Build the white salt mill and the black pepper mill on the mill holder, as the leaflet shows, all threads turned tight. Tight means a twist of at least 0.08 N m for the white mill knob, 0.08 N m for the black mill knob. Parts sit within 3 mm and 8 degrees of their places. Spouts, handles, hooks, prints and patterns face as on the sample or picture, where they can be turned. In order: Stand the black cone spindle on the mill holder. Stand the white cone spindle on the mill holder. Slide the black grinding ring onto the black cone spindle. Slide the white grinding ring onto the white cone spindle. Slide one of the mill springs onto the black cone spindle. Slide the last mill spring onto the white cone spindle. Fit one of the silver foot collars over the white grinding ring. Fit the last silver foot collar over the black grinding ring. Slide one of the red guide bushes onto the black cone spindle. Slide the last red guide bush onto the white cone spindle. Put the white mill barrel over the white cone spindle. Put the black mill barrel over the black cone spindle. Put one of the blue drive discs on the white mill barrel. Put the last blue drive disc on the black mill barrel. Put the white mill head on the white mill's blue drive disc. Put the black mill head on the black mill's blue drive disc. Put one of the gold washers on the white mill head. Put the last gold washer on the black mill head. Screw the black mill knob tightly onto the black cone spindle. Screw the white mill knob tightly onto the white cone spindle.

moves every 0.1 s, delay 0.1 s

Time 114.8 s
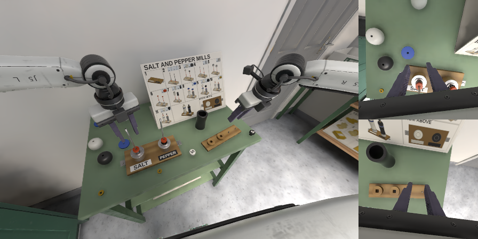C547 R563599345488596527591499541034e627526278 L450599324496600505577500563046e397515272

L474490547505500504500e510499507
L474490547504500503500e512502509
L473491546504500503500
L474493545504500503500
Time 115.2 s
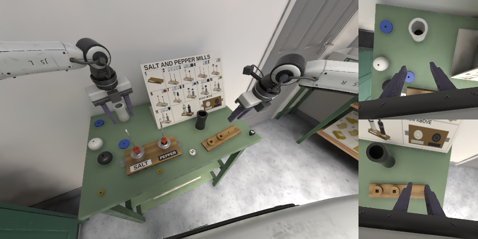C547 R563599345489596527591499541034e627526278 L438594344491599510577500563065e402515275

L476494542504500503500
L480495535504500503500
L484496528
L489498519502500501500
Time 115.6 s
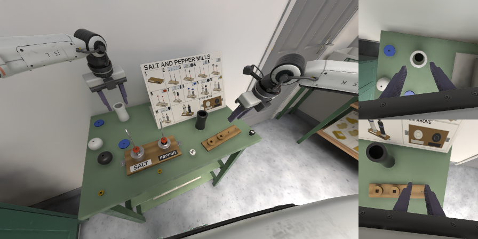C547 R563599345489596527591499541034e627526278 L428591361488598515577500563065e409519280

L494499511
L497499505
hold
hold
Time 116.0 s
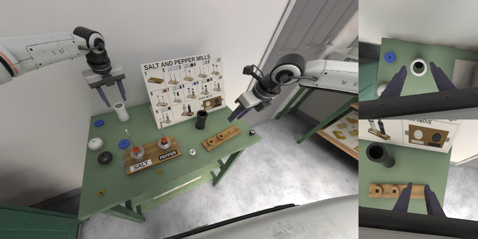C547 R563599345489596527591499541034e627526278 L426591365487598516577500563065e413521283

L500505501
L500510501
L501516500
L500519499
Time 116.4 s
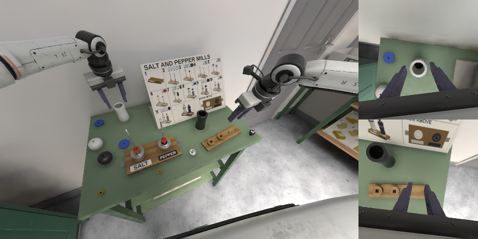C547 R563599345488596527591499541034e627526278 L426594365487598516577500563065e413522283

L500515500
L500510500
hold
L500501500
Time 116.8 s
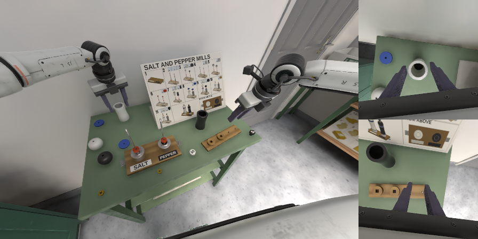C547 R563599345488596527591499541034e627526278 L426600365487598516577500563065e413525283

L500500500500500500476
hold
hold
hold
hold
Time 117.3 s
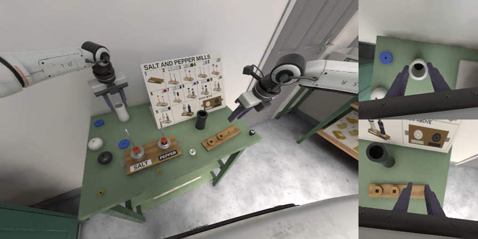C547 R563599345488596527591499541034e627526278 L426600365487598516577500563050e413525283

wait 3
L500494499
L501487498
L504477494
L508468487
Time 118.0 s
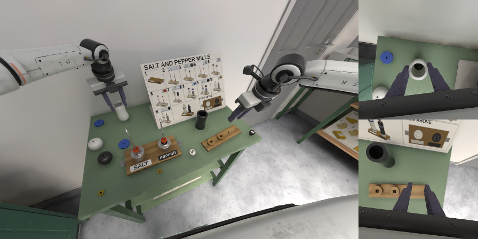C547 R563599345488596527591499541034e627526278 L426598365487598516577500563050e412524283

L512461480
L515460473500500500500e489470485
L517461470
L518462468
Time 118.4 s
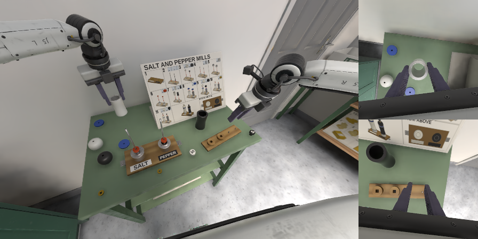C547 R563599345488596527591499541034e627526278 L431581357487598517577500563050e408513277

L520463467
L520464466
L521465465
L521467464
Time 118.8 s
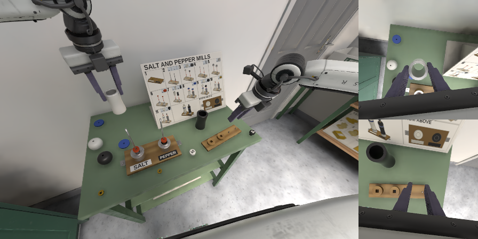C547 R563599345488596527591499541034e627526278 L438567344487598517577500563050e404502270

L523470463
L523472462e502479486
L523477462e503480486
L523482462
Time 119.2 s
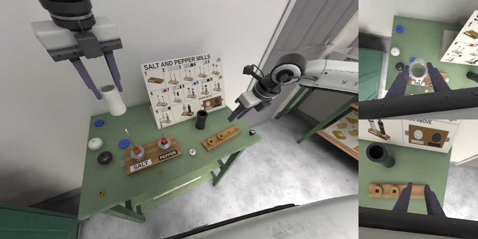C547 R563599345488596527591499541034e627526278 L448553328487598517577500563050e404493263

L520491467
L516497474
L511501483
L507502490
